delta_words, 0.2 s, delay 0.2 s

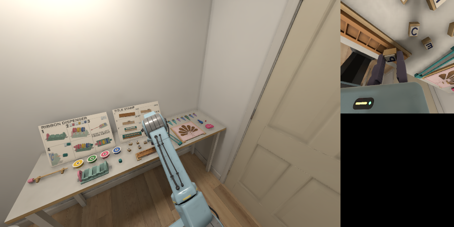R -137 661 693, 1 100 0, 16 0 99, 26. Camera 730, 0 50 86, 100 0 0

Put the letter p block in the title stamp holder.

R right 29 down 6 near 10 ccw 32 close 6
